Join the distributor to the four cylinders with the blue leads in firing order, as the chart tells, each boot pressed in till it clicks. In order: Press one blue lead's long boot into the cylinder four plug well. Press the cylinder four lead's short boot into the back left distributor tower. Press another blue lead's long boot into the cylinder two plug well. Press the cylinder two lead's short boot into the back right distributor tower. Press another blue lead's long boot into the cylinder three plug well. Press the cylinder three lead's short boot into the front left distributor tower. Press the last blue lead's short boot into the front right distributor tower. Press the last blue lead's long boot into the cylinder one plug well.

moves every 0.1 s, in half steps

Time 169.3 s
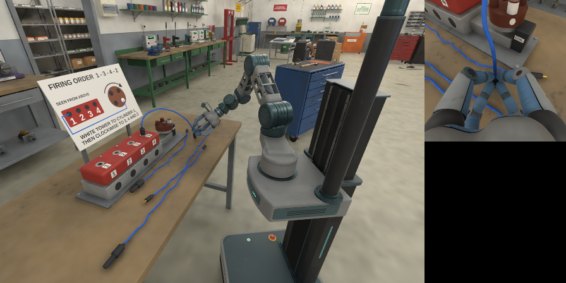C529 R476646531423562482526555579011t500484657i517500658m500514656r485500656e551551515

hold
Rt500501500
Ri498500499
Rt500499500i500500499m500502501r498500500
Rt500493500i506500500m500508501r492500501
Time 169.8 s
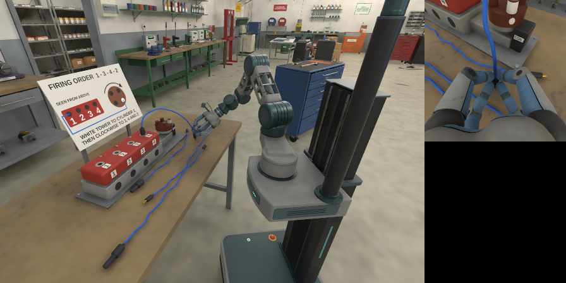C529 R476646531423562482526555579013t500484658i517500658m500515656r484500657e551551515

Rt500486500i512500500m500514501r486500501
Rt500486500i514500500m500515501r486500501
hold
hold
hold
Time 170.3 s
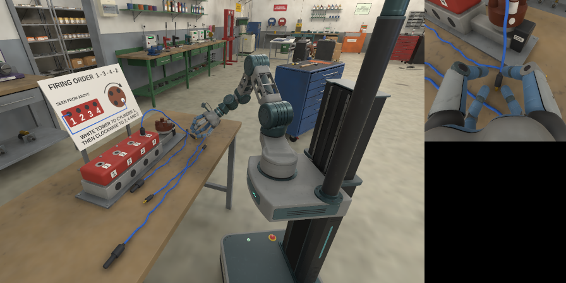C529 R476646531423562482526555579044t500468657i531500658m500532658r468500658e551551515

hold
hold
hold
hold
R491498501501512487500t500502500i497500499m500496499r504500499
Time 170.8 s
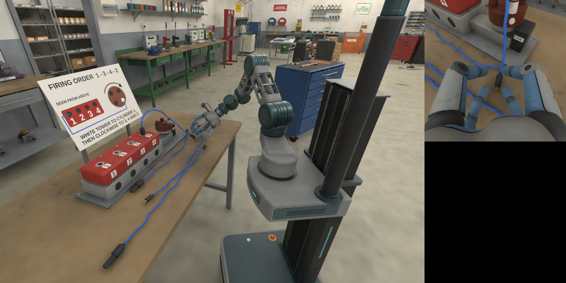C529 R476646531423562482526555579045t500468657i532500658m500532658r468500658e551551515

R482498501502524475500t500505498i493500497m500491497r508500497
R472500499503530467500t500502500i497500500m500496499r504500499
R471506501503530467500t500499501i501500501m500502501r498500501
R472510504504526474500t500498501m500504501r496500501
R475514503504520480500
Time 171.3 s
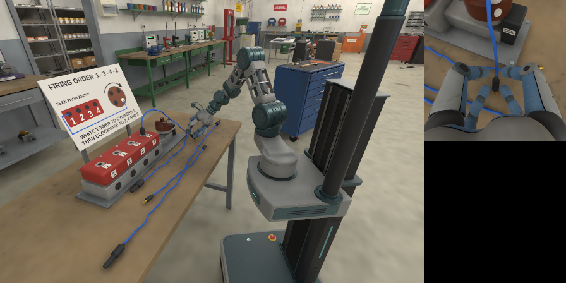C529 R470648532438579499555544571040t500470658i530500657m500529657r471500657e540541502

R482514501503512488500
R489510500
R496506500
hold
R498502499
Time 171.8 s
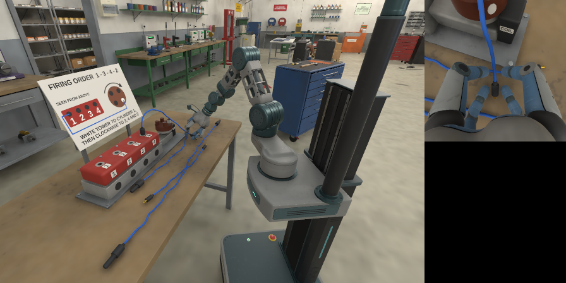C529 R467650532443582503561540568042t500470657i530500657m500530657r469500657e535541500

hold
R500500500
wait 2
Rt500512500i488500500m500488500r511500500
hold
Rt500510500i489500500m500489500r511500500
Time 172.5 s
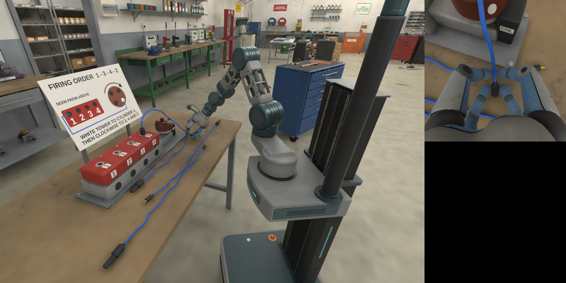C529 R467650532443582503561540568026t500478658i523500658m500523658r476500658e535541500

Rt500505497i491500496m500491496r509500496
Rt500515492i478500488m500476487r524500487
Rt500518490i474500484m500469482r530500483
Rt500514493i480500488m500473485r526500486
Rt500513493i479500487m500472484r528500484
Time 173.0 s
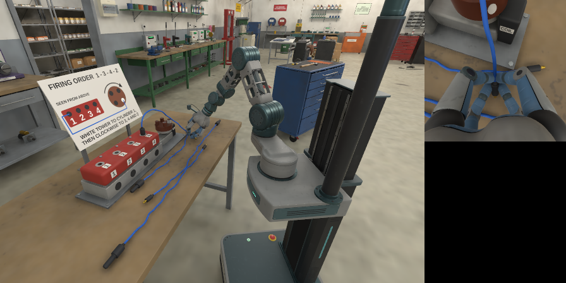C529 R467650532443582503561540568015t500486655i513500655m500520657r479500657e535541500

Rt500512494i480500488m500473485r527500485
Ri481500489r527500486
Rm500474486r526500486
Rt500511494i482500489m500475486
Rt500511495i483500490m500476487r525500487
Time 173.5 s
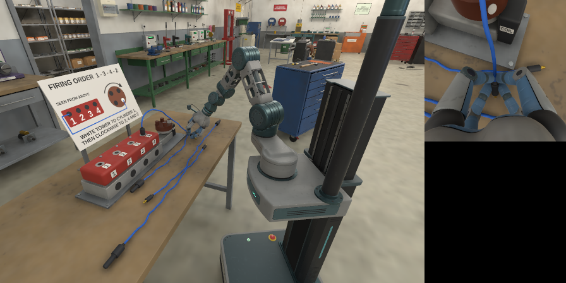C529 R467650532443582503561540568015t500486655i513500655m500520658r479500657e535541500

Rt500510495i484500491r524500488
Rm500477488r523500488
Rt500509495i485500491m500478488
R503492499498500499500t500509496i486500492m500479489r522500489
R504478500496500498500t500508496r521500490
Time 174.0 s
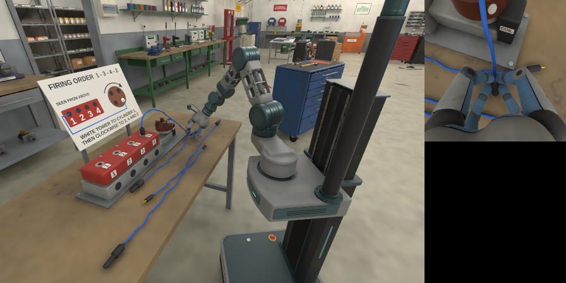C529 R468650532443582503561540568015t500486655i513500655m500520658r478500658e536541500

R503458497497502501500i487500493m500480490e523484479
R497440492498504504500r520500490e529476466
R483424484501508507500t500508496i488500493m500481490e526468452
R462414476506512513500i489500494
R445410471507516520500t500507496r519500490
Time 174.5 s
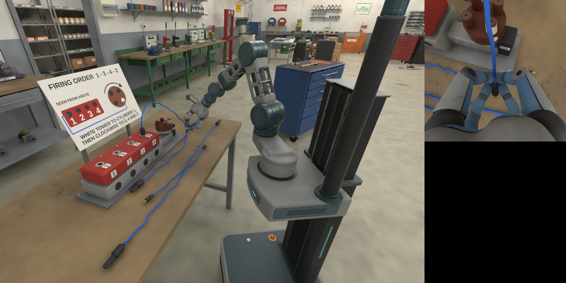C529 R464633530439579507563543565016t500486655i513500655m500520658r478500658e542534489

R435408469508518523500m500482491r519500491
R422416475509520525500
R409430480510522530500
R398446487511524532500t500508496i488500494m500481490r520500490
R392456491512524535500
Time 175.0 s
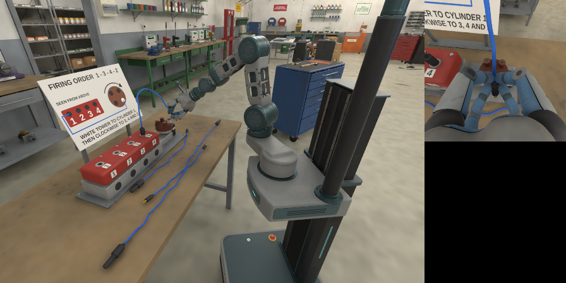C529 R442613524425561525562554556016t500485655i513500654m500520658r478500658e538530475

R391466492512524535500m500480490
R390476494512526533500
R414488493514526536500i489500494m500481490
R457498493515526538500
R503508499515522536500t500508496
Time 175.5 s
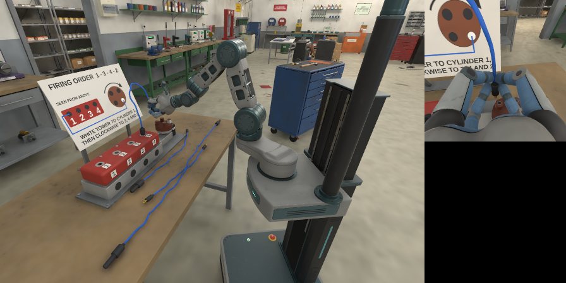C529 R419607523418532547554568549016t500485656i512500654m500520658r478500658e516532469

R530518501516518530500m500481491r519500491
R532528502513512522500i490500495
R516532502
R504526506
Rm500482491
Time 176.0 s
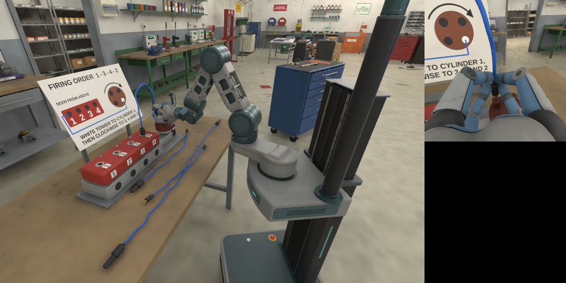C529 R424612524418514556547572551016t500485656i512500654m500520658r478500658e501538469

Rt500507496i491500495
R502502501r518500491
hold
hold
Rt500508496i490500495m500481490r519500490
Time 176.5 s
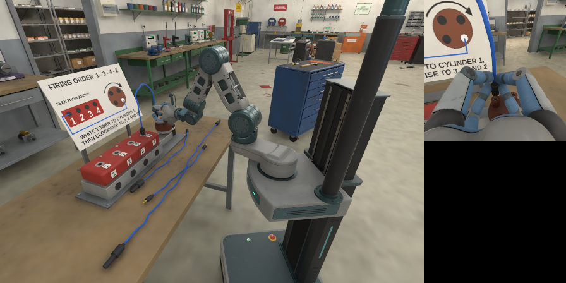C529 R424612524418514556547572550016t500485655i512500654m500520658r478500658e501538469

Rr520500490
hold
R500502500497498501500
R499506502
R501508503
R500510500
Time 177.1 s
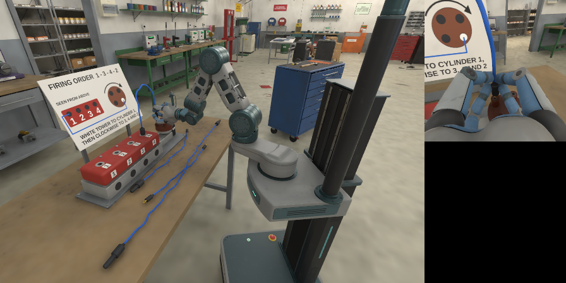C529 R424613524418514555547573550016t500485655i511500654m500520658r478500658e501539470

R501510498
R500510500
R500510500
R500508500
hold
